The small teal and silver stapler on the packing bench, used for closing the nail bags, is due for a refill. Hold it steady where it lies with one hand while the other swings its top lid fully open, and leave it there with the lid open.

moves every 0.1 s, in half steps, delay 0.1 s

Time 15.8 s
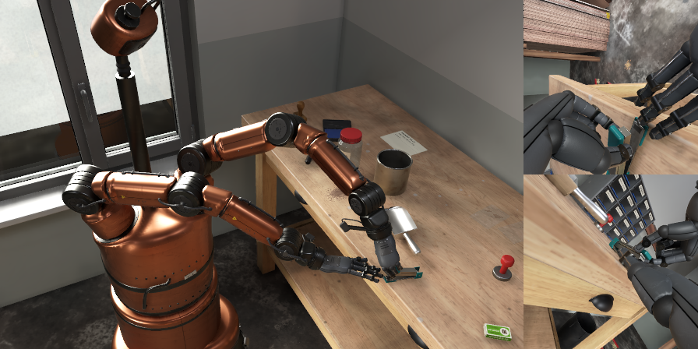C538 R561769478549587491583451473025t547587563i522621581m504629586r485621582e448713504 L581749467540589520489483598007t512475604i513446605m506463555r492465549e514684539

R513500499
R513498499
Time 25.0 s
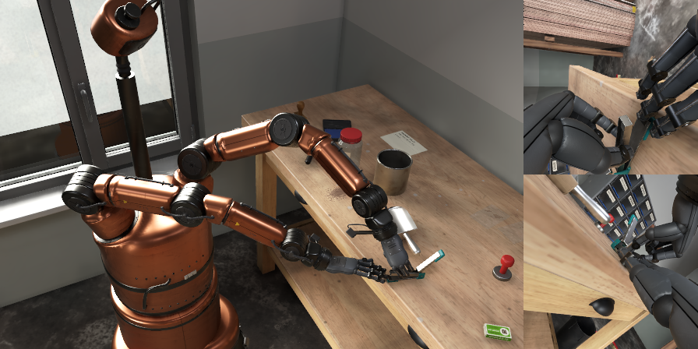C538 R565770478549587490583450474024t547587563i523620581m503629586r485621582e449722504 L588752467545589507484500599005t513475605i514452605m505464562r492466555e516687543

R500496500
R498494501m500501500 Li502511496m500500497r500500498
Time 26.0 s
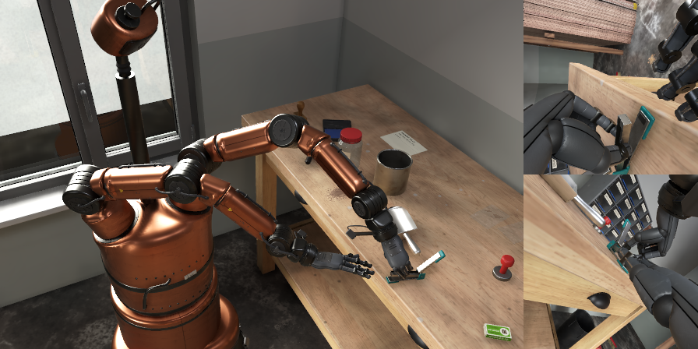C538 R554767480549586490583450474023t547587563i523620581m503627589r485621582e446702507 L589752466545589509480500598003t513473604i514452605m505463555r492466549e516687541

R454480509m500503496 L510498478500474500500
R460482508 L509498480500474500500
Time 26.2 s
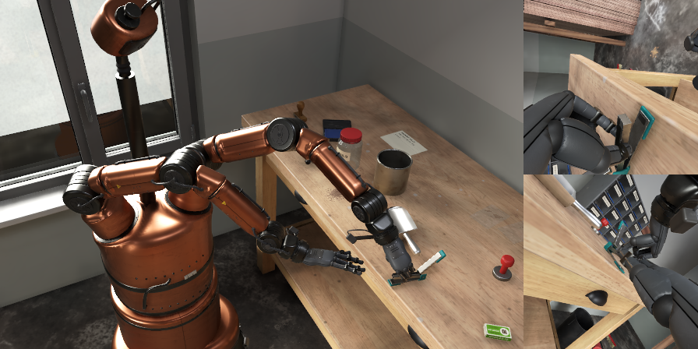C538 R548765481549586490583450474022t547587563i523620581m503624591r485621582e443694508 L590752464543589513472500596003t513473604i514452605m505463554r492465548e514687537

R473486505 L507498484499480498500
R483490503 L503498489499486498500
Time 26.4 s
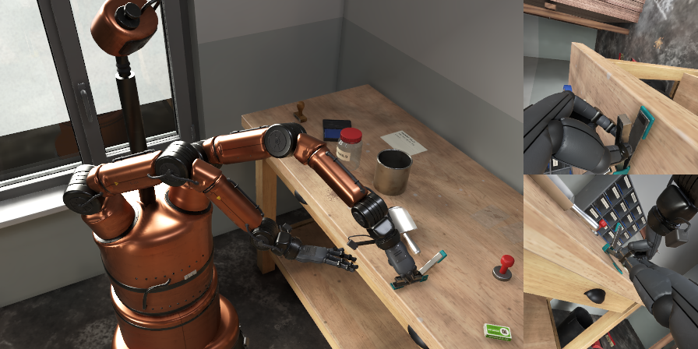C538 R543763481549586490583450474023t547587563i523620581m503625590r485621582e441689509 L591752462542589517462500593003t513473604i514452605m505462553r492465547e513688531

R492496502 L502498496
Rm500499500
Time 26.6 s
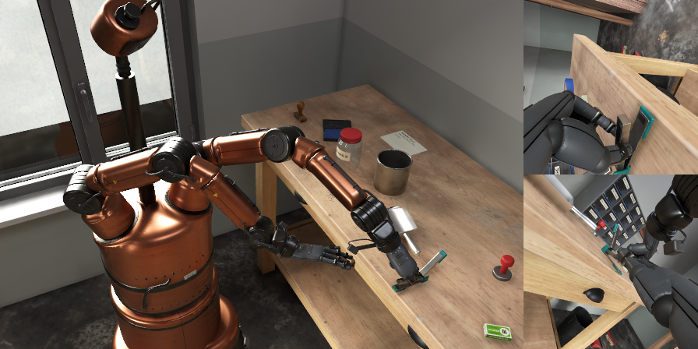C538 R541762482549587490583450474023t547587563i523620581m503626589r485621582e440687509 L591752461541589519457500590003t513473604i514452605m505462553r492465547e512689529

Rm500503496
Rm500503496
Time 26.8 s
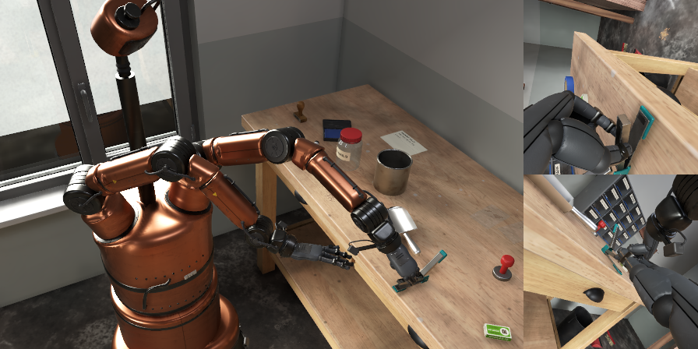C538 R541762482549587490583450474023t547587563i523620581m503626590r485621582e440687509 L591752461541589520457500590003t513473604i514452605m505462553r492465547e512689528

Lt501492498i501509497r500499500
Lt500497499i500503499
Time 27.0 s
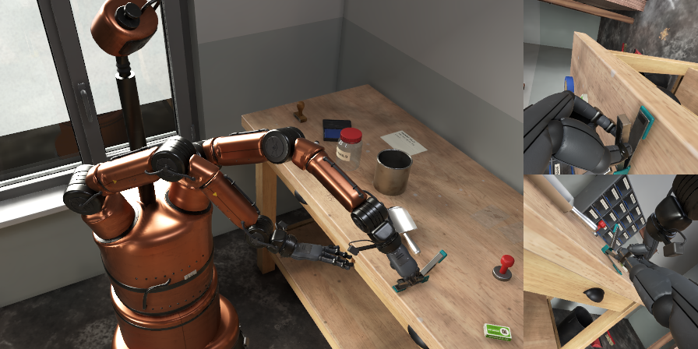C538 R541762482549587490583450474023t547587563i523620581m503626590r485621582e440687509 L591752461541589520457500590003t513473604i514452605m505462553r492465547e512689528

L500500500t500501500i500499500r500501500
Lt500503500i500497500r500501500
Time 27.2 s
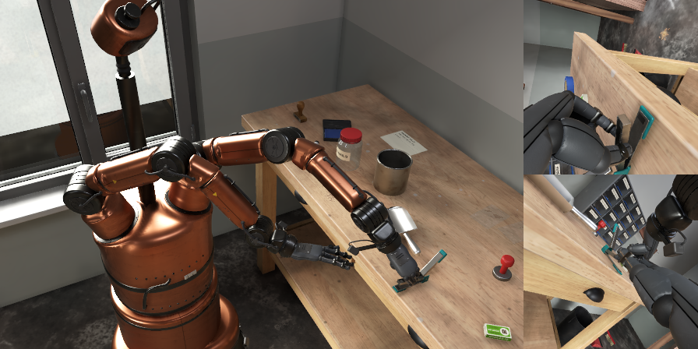C538 R541762482549587490583450474023t547587563i523620581m503626589r485621582e440687509 L591752461541589519457500590004t513474604i513452605m505462553r492464547e512689528

Lt500505500i500495500
Lt500515500i500482500m500500502r500501504
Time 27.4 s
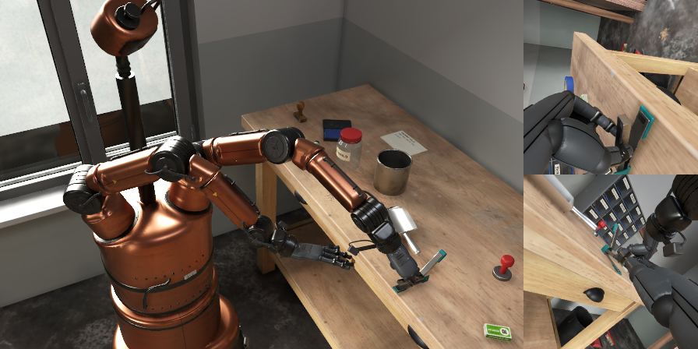C538 R541762482549587490583450474023t547587563i523620581m503626589r485621582e440687509 L591752461541589519457500590006t513475604i513450605m505462553r492465547e512689528

Lt500511500i499485500m500501506
Lt500507500m500500505r500500506
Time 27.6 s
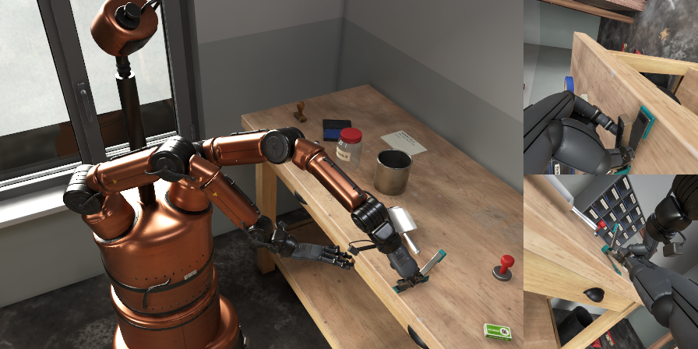C538 R541762482549587490583450474023t547587563i523620581m503626589r485621582e440687509 L591752461541589519457500590014t512480604i513445606m505462554r492465548e512689528

Lm500500505r500500505
Lm500500504
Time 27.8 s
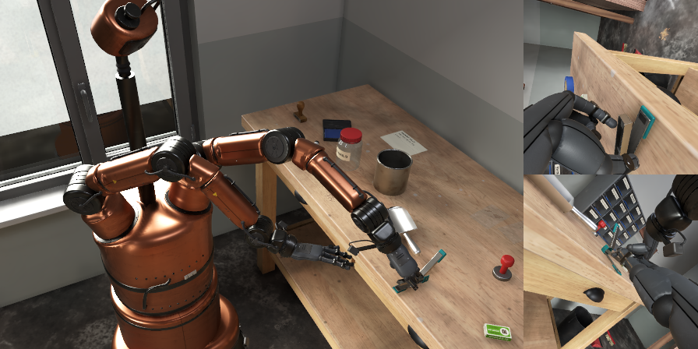C538 R541762482549587490583450474023t547587563i523620581m503626589r485621582e440687509 L591752461541589519457500590025t512487604i513435605m505463558r492466551e512689528

hold
hold
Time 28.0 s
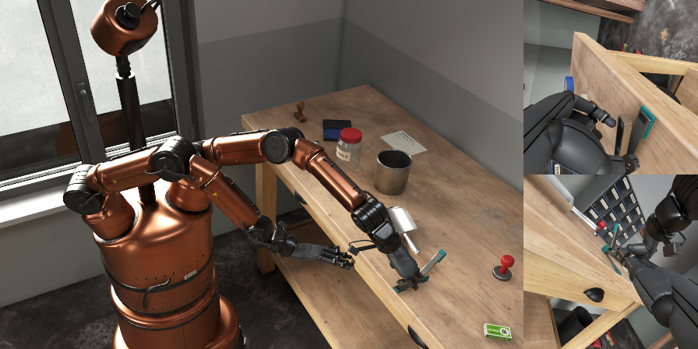C538 R541762482549587490583450474023t547587563i523620581m503626589r485621582e440687509 L591752461541589519457500590026t512487604i512434605m505463560r492466555e512689528

Lt500506500i500494500m500500501
L497494499t500511500i500489500
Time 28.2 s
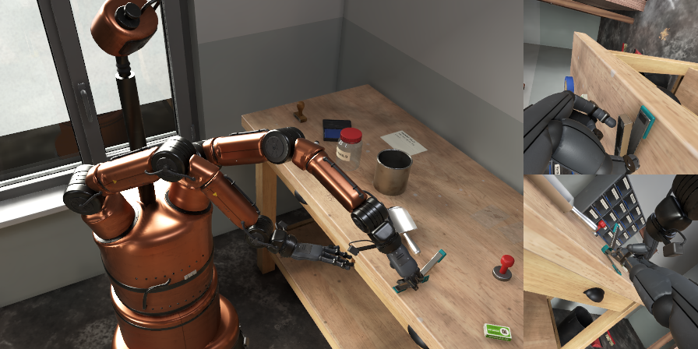C538 R541762482549587490583450474023t547587563i523620581m503626589r485621582e440687509 L591752461541589519457500590026t512487604i512434605m505463562r492466555e512689528

L493486497
L486474497
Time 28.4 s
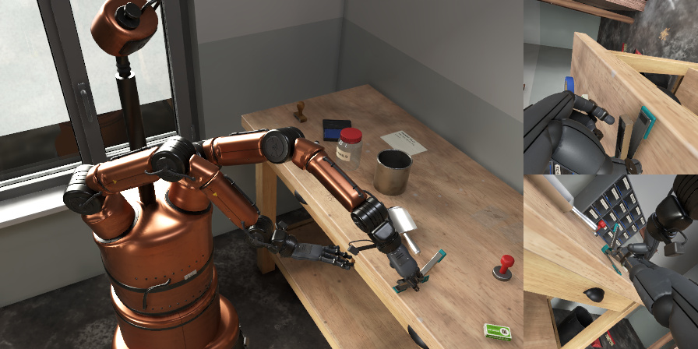C538 R541762482549587490583450474023t547587563i523620581m503626589r485621582e440687509 L591751460541589519457500590036t512494604i512427606m505463562r492466555e512689528

L482464497
L477454497
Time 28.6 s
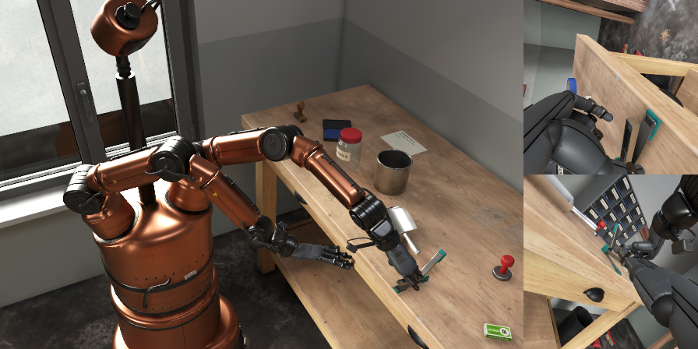C538 R541762482549587490583450474023t547587563i523620581m503626589r485621582e440687509 L589748460541589519457500590041t512497604i512424605m505463562r492466555e511687529

L474450499
L475448501
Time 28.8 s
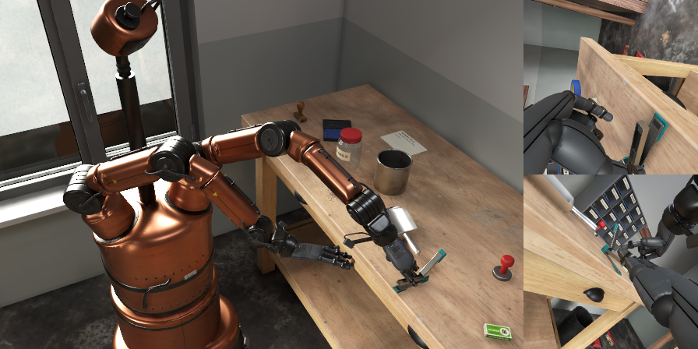C538 R541762482549587490583450474023t547587563i523620581m503626589r485621582e440687509 L587743460541589519457500590042t512498604i512424605m505463562r492466555e509684529

L473448502
L472448503
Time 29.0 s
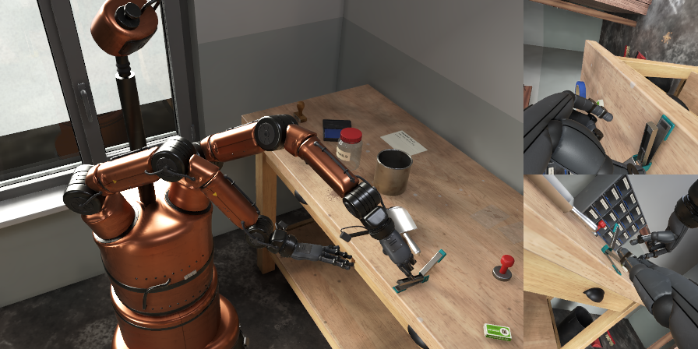C538 R541762482549587490583450474023t547587563i523620581m503626589r485621582e440687509 L584737460541589519457500590042t512498604i512424605m505463562r492466555e507680530

L473450505
L477454504
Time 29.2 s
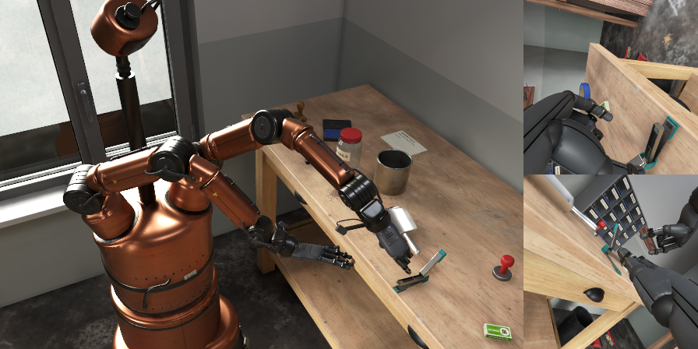C538 R541762482549587490583450474023t547587563i523620581m503626589r485621582e440687509 L581731460541589519457500590042t512498604i512424605m505463562r492466555e505677532

L480460505
L485472502
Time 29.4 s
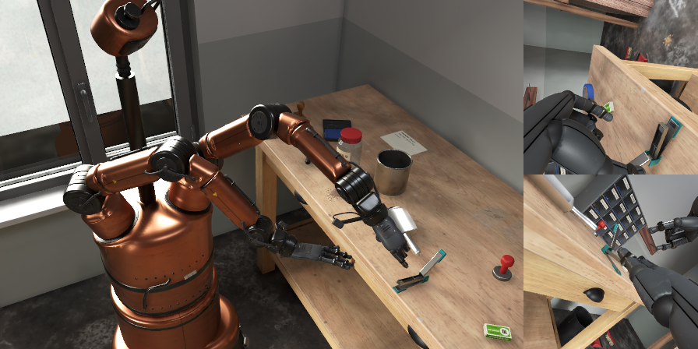C538 R541762482549587490583450474023t547587563i523620581m503626589r485621582e440687509 L579727461541589519457500590042t512498604i512424605m505463562r492466555e503674533

L489484502
L496492500500498500500
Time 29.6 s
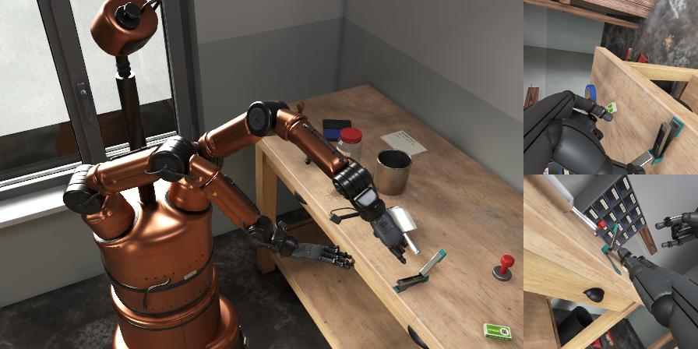C538 R541762482549587490583450474023t547587563i523620581m503626589r485621582e440687509 L577724461541589519457500590042t512498604i512424605m505463562r492466555e501672534

hold
hold
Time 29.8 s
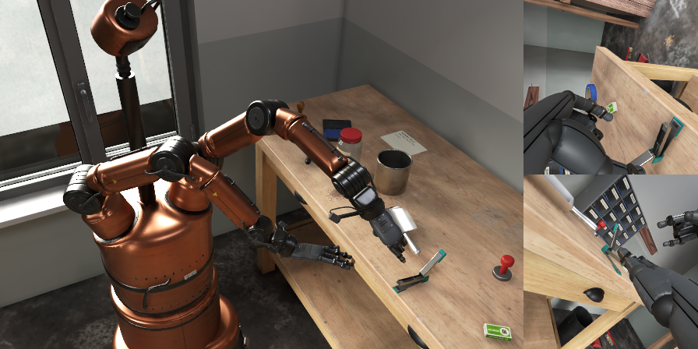C538 R541762482549587490583450474023t547587563i523620581m503626589r485621582e440687509 L577724461541589520456500590042t512498604i512424605m505463562r492466555e501671535

hold
hold
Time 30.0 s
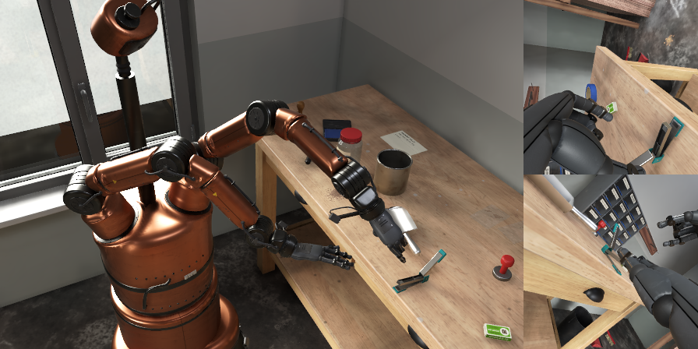C538 R541762482549587490583450474023t547587563i523620581m503626589r485621582e440687509 L577724461541589520456500590042t512498604i512424605m505463562r492466555e501671534

hold
hold
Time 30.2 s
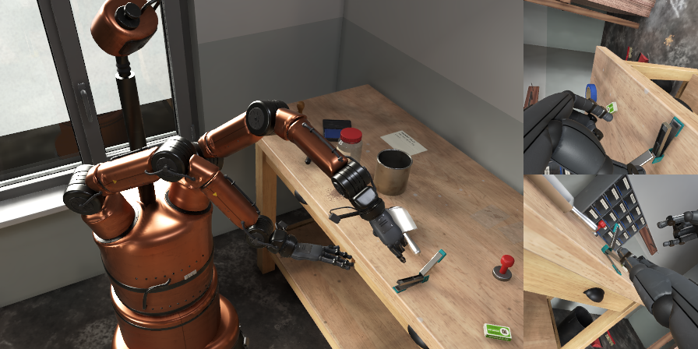C538 R541762482549587490583450474023t547587563i523620581m503626589r485621582e440687509 L577724461541589520456500590042t512498604i512424605m505463562r492466555e501671534

hold
hold
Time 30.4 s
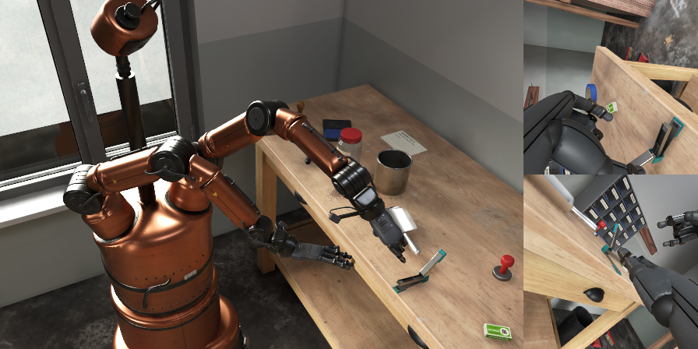C538 R541762482549587490583450474023t547587563i523620581m503626589r485621582e440687509 L577724461541589520456500590042t512498604i512424605m505463562r492466555e501671534

hold
hold
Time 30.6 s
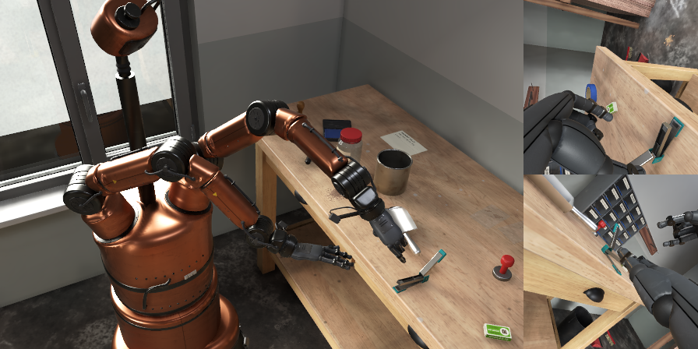C538 R541762482549587490583450474023t547587563i523620581m503626589r485621582e440687509 L577724461541589520456500590042t512498604i512424605m505463562r492466555e501671534

done
